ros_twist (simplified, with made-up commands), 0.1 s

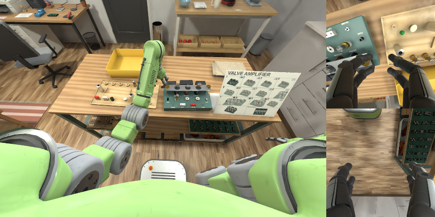R 218 -594 868, 0 0 -100, 100 3 0, 126, tips 18 -74 147, 18 74 147, -18 74 147, -18 -74 147. L 611 50 945, 16 -4 -99, 25 97 0, 34, tips 19 25 147, 18 -25 146, -18 -25 146, -18 25 146. Base. Camera 101 1 1476, 52 2 -86, 4 -100 0

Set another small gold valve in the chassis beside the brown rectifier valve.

right_twist: {linear: {x: 0.000, y: 0.000, z: 0.000}, angular: {x: 0.00, y: 0.00, z: 0.00}}
right_gripper: {position: 0.126}
right_thumb: {thumb_x: 0.000, thumb_y: 0.000, thumb_z: 0.000}
right_index: {index_x: 0.000, index_y: 0.000, index_z: 0.000}
right_middle: {middle_x: 0.000, middle_y: 0.000, middle_z: 0.000}
right_ring: {ring_x: 0.000, ring_y: 0.000, ring_z: 0.000}
left_twist: {linear: {x: 0.102, y: 0.214, z: 0.001}, angular: {x: -0.02, y: 0.01, z: -0.05}}
left_gripper: {position: 0.034}
left_thumb: {thumb_x: 0.000, thumb_y: 0.000, thumb_z: 0.000}
left_index: {index_x: 0.000, index_y: 0.000, index_z: 0.000}
left_middle: {middle_x: 0.000, middle_y: 0.000, middle_z: 0.000}
left_ring: {ring_x: 0.000, ring_y: 0.000, ring_z: 0.000}
cmd_vel: {linear: {x: 0.000, y: 0.000}, angular: {z: 0.00}}
